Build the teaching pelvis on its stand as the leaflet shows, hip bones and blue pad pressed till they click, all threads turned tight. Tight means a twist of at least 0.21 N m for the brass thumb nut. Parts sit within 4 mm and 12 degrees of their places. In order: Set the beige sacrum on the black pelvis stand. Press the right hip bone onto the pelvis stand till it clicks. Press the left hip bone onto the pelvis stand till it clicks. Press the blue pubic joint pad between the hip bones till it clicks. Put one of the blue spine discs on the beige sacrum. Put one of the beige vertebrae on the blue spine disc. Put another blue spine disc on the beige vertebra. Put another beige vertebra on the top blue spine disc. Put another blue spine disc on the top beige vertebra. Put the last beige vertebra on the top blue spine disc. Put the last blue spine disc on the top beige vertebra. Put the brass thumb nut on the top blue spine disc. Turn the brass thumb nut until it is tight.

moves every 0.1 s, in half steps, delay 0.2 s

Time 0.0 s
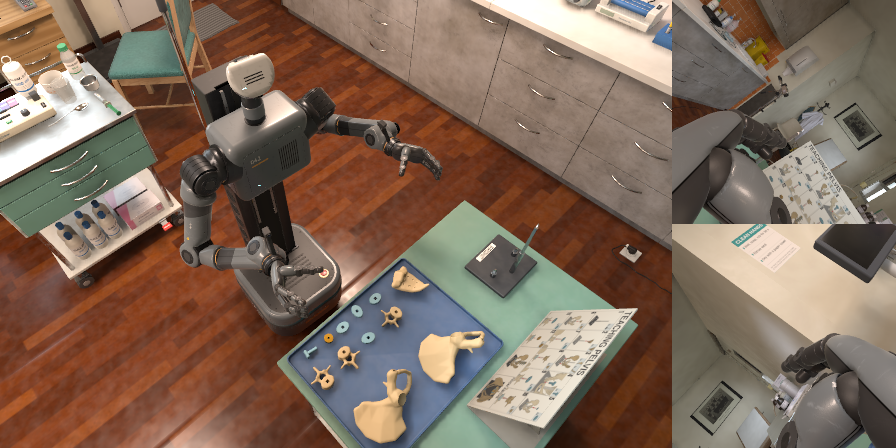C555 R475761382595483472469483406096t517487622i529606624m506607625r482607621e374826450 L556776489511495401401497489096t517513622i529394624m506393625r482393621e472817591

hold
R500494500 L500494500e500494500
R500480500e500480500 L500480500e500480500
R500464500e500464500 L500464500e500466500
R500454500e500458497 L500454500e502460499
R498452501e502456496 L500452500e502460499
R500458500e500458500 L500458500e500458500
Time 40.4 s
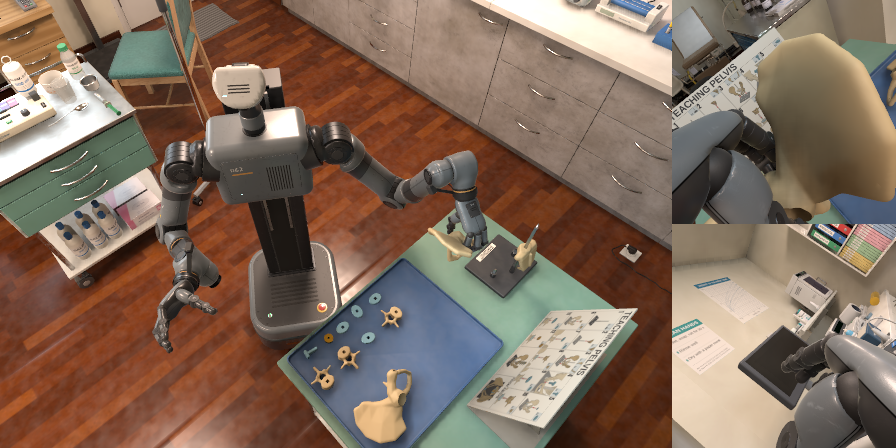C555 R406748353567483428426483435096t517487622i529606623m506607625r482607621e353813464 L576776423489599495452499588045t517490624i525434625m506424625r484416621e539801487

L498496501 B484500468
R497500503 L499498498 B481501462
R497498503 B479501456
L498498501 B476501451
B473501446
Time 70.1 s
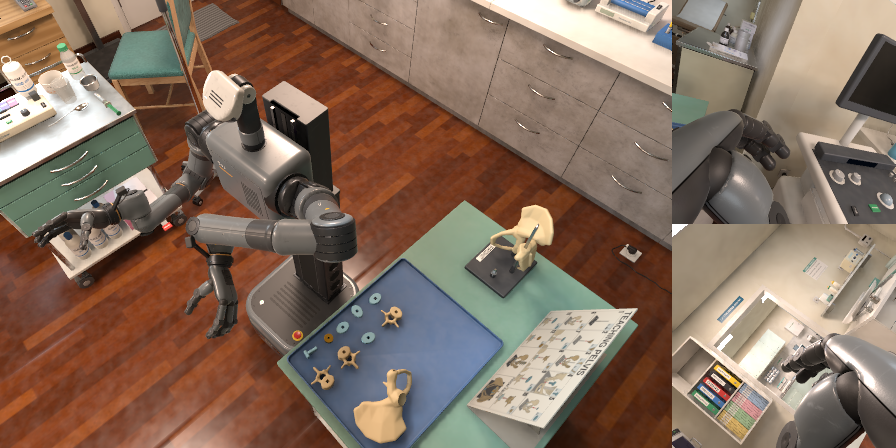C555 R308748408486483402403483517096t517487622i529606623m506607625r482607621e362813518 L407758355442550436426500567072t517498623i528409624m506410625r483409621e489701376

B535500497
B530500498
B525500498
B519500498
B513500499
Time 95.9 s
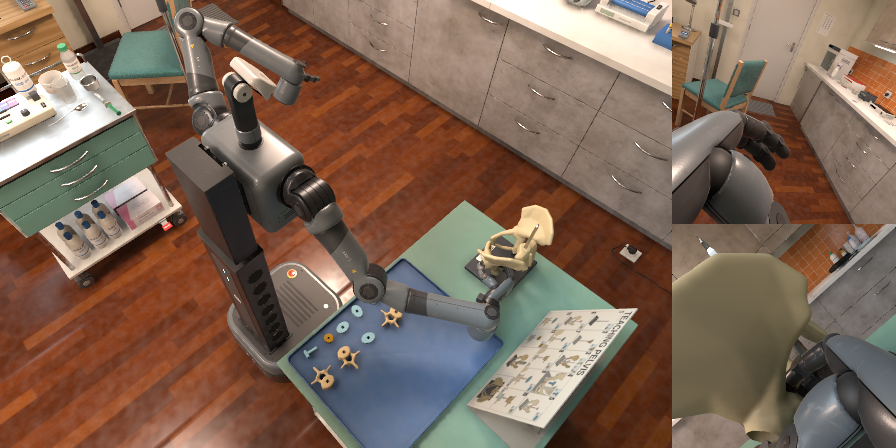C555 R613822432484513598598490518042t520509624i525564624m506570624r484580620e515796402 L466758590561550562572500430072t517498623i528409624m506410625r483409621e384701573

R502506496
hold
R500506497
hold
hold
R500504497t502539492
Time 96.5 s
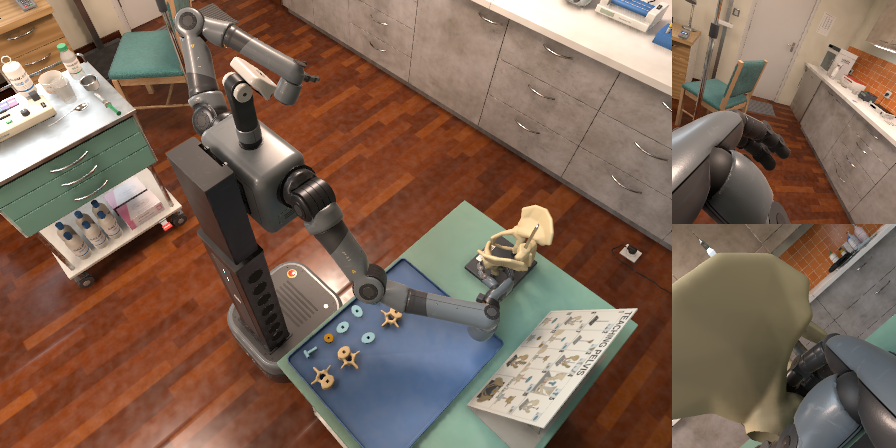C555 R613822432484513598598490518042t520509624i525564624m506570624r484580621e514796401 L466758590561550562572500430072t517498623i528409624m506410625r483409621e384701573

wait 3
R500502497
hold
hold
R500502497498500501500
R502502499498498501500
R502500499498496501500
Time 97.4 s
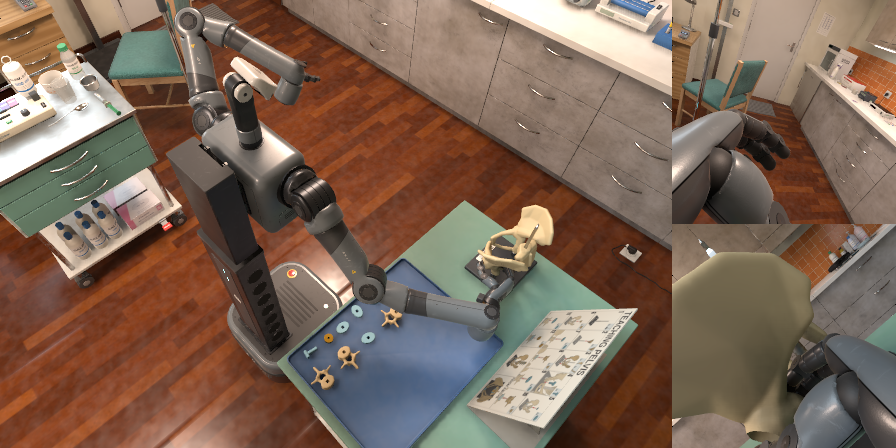C555 R613822432484513598598490518042t520509624i525564624m506570624r484580621e514796401 L466758590561550562572500430072t517498623i528409624m506410625r483409621e384701573

R502500499496494501500
R502500499496494501500
R502498499498496501500
R503498500498496501500
R503498500497496500500t503539492
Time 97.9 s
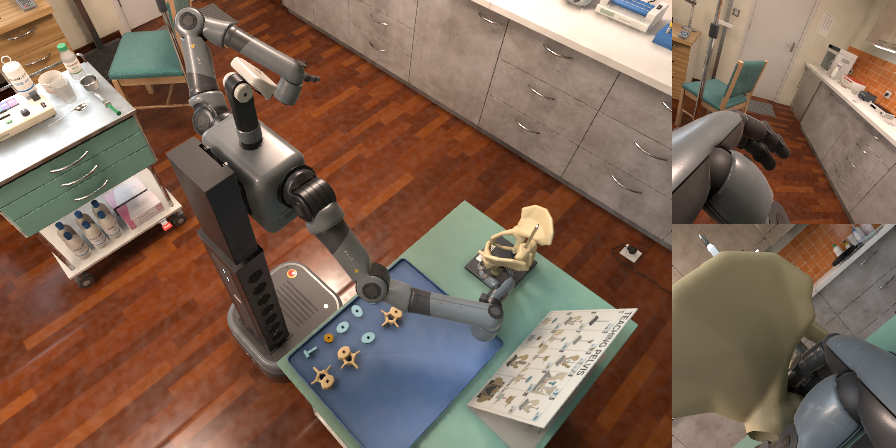C555 R613822432479515597597492522042t520509624i525564624m506570624r484580621e517794402 L466758590561550562572500430072t517498623i528409624m506410625r483409621e384701573

hold
hold
hold
R499504498
R499510498
R500516500
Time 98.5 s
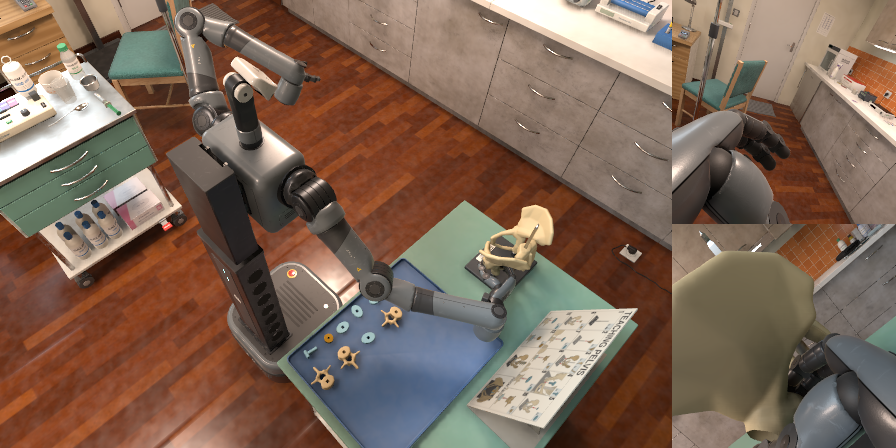C555 R613821432477516596597492524042t521509624i525565624m506570624r484579621e519793402 L466758589561550562572500430072t517498623i528409624m506410625r483409621e384701573

R502520499
R502522499
R502526499498500504500
R502528499
R500528497t498538491
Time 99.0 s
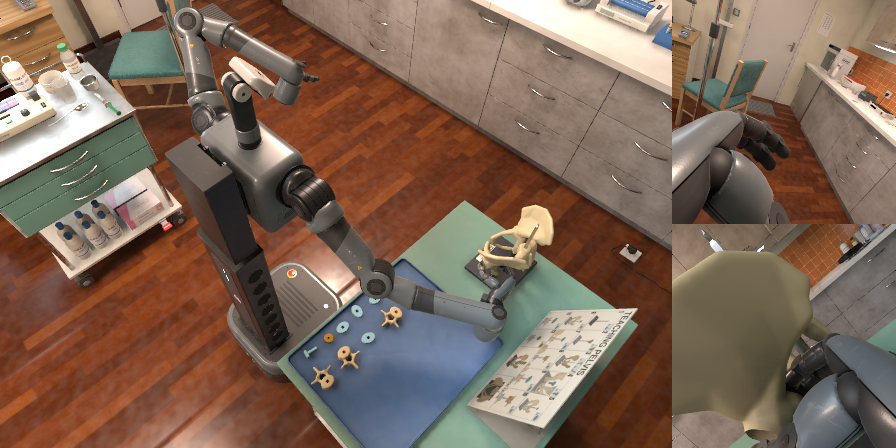C555 R613822432478516596596490524041t523509624i525564624m506569624r485579620e521792403 L465758590561550562572500430072t517498623i528409624m506410625r483409621e384701573

R502530496
hold
R502530496
R503532497
hold
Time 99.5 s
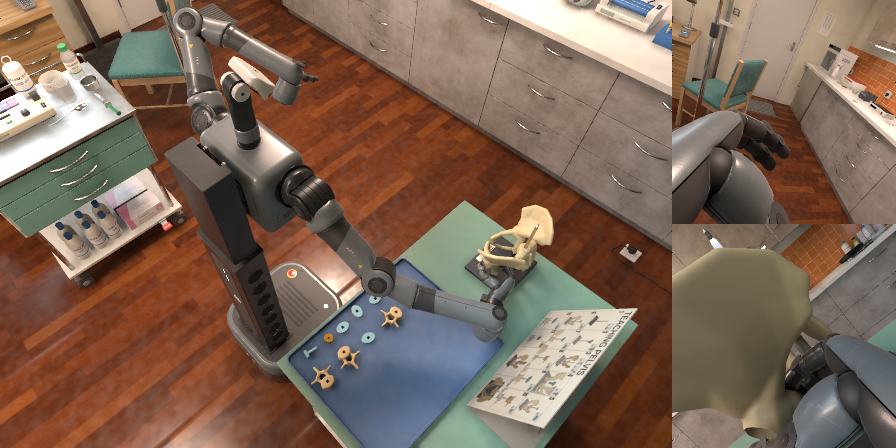C555 R613823432477516596596489525041t524510624i525564624m506569624r484579620e522792404 L465758590561550562572499430072t517498623i528409624m506410625r483409621e384701573

hold
R502532496
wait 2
R506510498498500504500
R503514497
R503514497499502506500
R503510497
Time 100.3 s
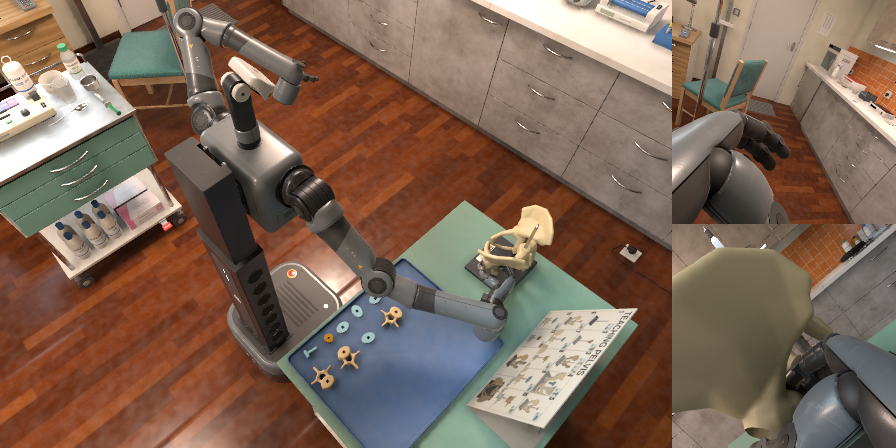C555 R613822433476516596596490525041t523509624i525564624m506569624r484579620e521792403 L465758590561550562572500430072t517498623i528409624m506410625r483409621e384701573

hold
R505510496
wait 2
R503506497
R503504497
R505502496
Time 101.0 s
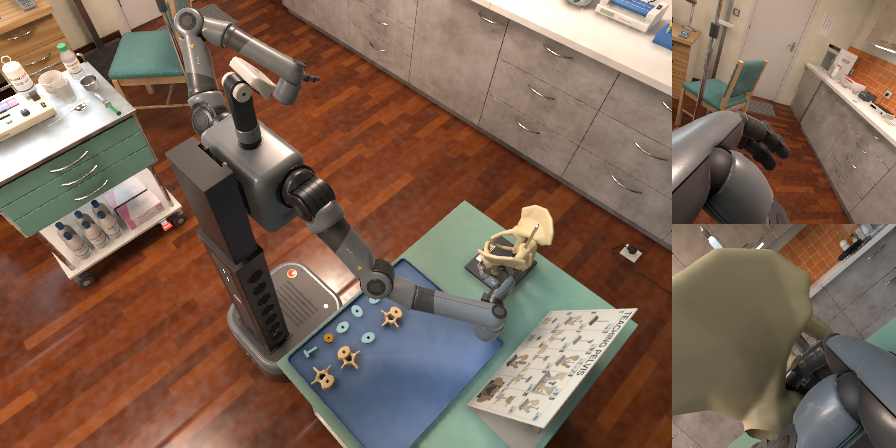C555 R613822433477516596596491525041t522509624i525564624m506569624r484580620e520793403 L465758590561550562572500430072t517498623i528409624m506410625r483409621e384701573

R503500495
hold
hold
hold
R502500499500500500500t501538492m500491497
hold
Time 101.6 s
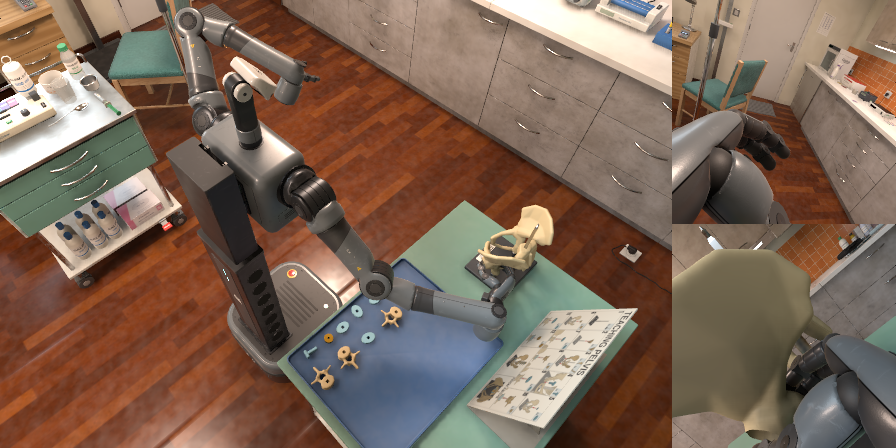C555 R613822433477516596597492525041t521509624i525564624m506569624r484580621e519793402 L466758590561550562572500430072t517498623i528409624m506410625r483409621e384701573

hold
hold
R500500500500500500500
hold
hold
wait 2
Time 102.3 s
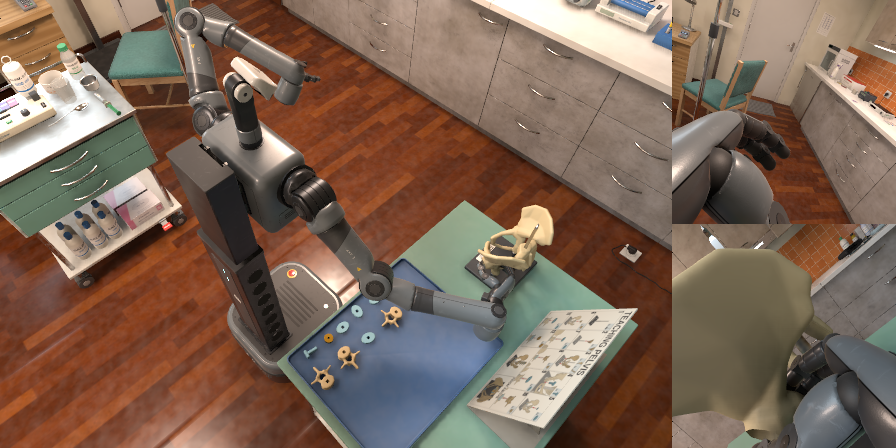C555 R613822433477517596596492525041t522510624i525564624m506569624r484580621e519793402 L466758589561550562572500430072t517498623i528409624m506410625r483409621e384701573

hold
Rt502538492
hold
Rt502531495i499484495m500492498r500496500
Rt500512499i499494498m500497499r500498500
Rt499500500i500501500m500501500r500501500
Rt500499500i500501500r500501500
Rt500499500i500502500m500502500r500502500
Rt500499500i500502500m500502500r500503500
Rt499497500i501506500m500506500r500505500
Rt497493499i502517500m500513500r499510500
Rt496490499i502521500m500517500r499513500
Rt497495500i502517500
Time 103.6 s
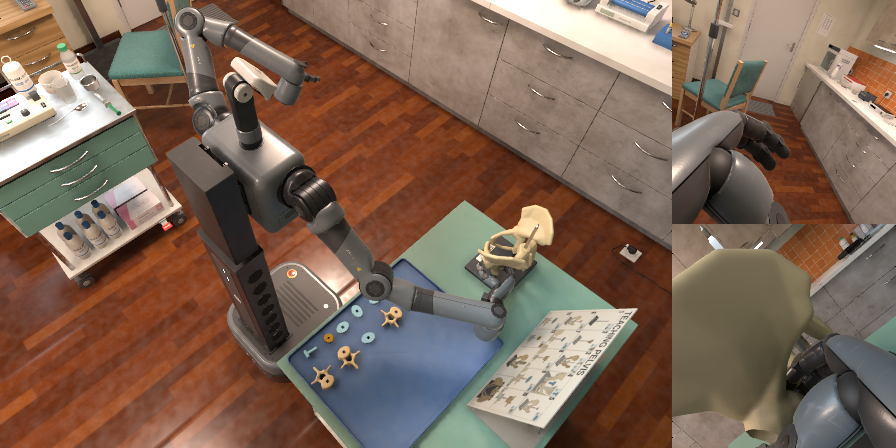C555 R613822433477517596596492525055t521504623i526573625m506578624r484587621e519793402 L466758589560550562572500430072t517498623i528409624m506410625r483409621e384701573

Rt498500500m500507500r500504500
Rt499504501r500499500
Ri500501500m500501500r500497500
Rr500496500
Rt499501500r500496500
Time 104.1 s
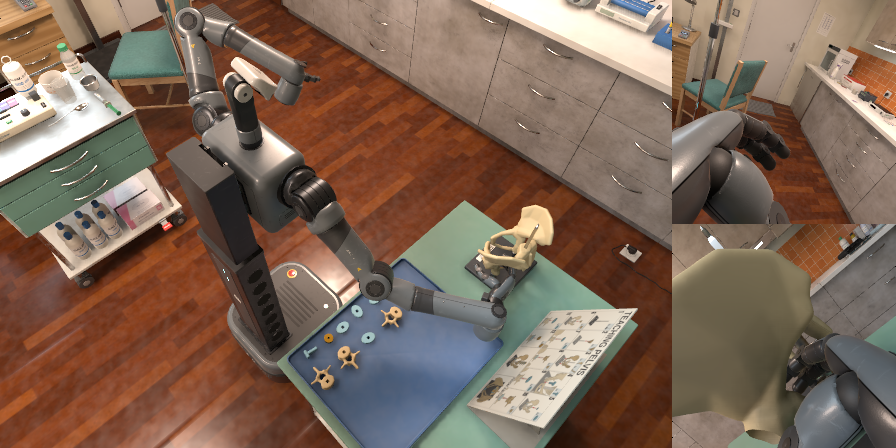C555 R613822433476517596596492525073t518501624i528590625m506590624r483595621e519793402 L466758589560550562572500430072t517498623i528409624m506410625r483409621e384701573

Rt499501500
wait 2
R504498483
R510496465
R511494457
R507494455498502501500
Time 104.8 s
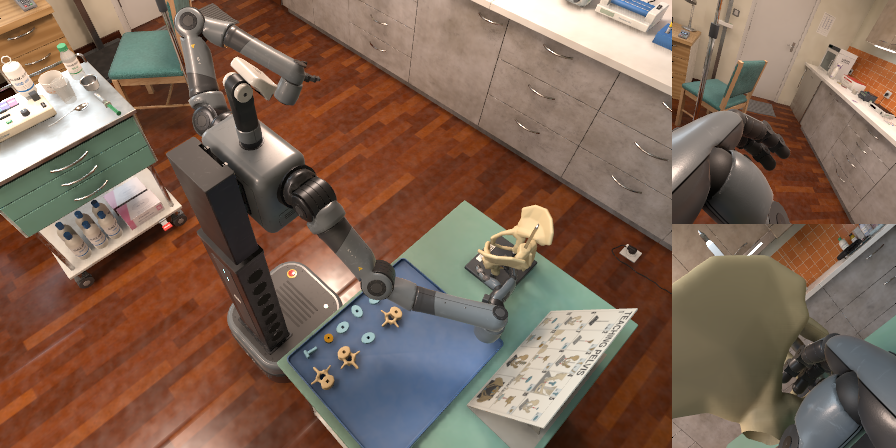C555 R614822429477516596596492525072t517502624i528590625m506591624r483591621e522790403 L466758589561550562572500430072t517498623i528409624m506410625r483409621e384701573

R495498450496510501500
R478502443492516499500
R465500436489520499500
R463488434487520500500
R468464433487516503500
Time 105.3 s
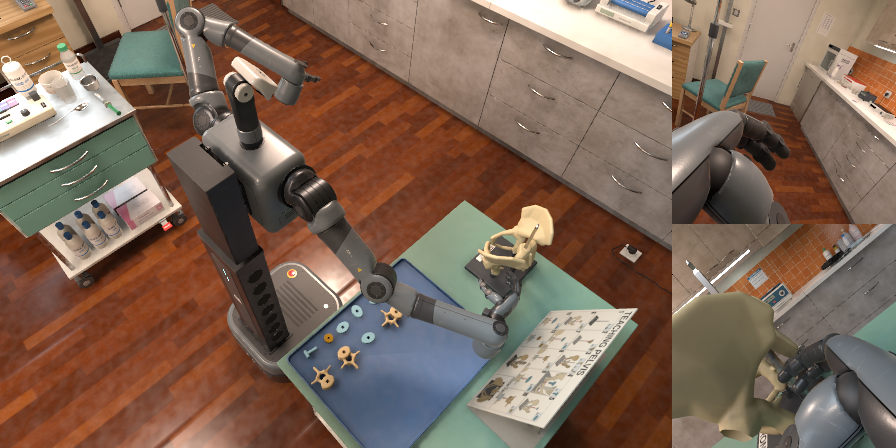C555 R612822414487522597599493515072t517502624i528590625m506591624r483591621e515790395 L466758589560550562572500430072t517498623i528409624m506410625r483409621e384701573

R476434434485510504500e441472442
R480418433484508506500
R482414432484506506500
R479416431485506507500
R480414433485506507500
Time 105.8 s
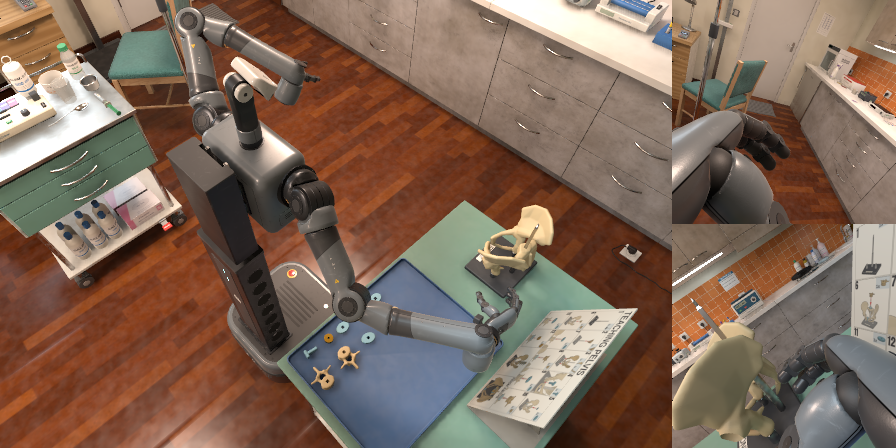C555 R605805396496536593600498505072t517502624i528590625m506591624r483591621e499784380 L466758589560550562572500430072t517498623i528409624m506410625r483409621e384701573

R482414432484506506500
R483414433485506504500
R482414434485506507500e490436472
R480416433485506507500
R482416434484506506500
